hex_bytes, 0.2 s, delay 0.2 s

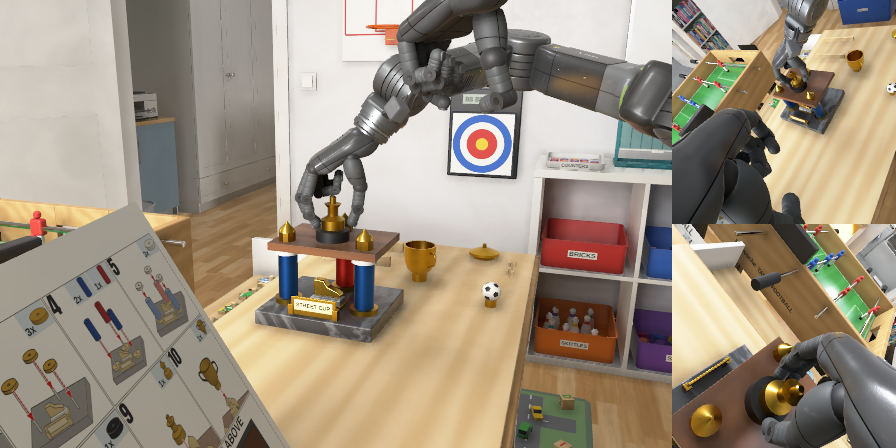R -3 224 901, 1 100 1, -100 1 1, 40, tips 15 19 124, 24 74 125, 7 74 125, -10 40 64, -22 39 57. L 121 46 586, 12 99 7, 54 0 -84, 28, tips 16 -17 107, 16 -76 108, 6 -44 74, -10 -40 66, -21 -39 60. Base. Camera 1125, 0 25 97, 100 0 0

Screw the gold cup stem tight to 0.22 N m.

7F88018038017FC45F965800800800800800800800800800800800800800800800800800800800800800B6A800800800800800800800800800800800800800800800800800800
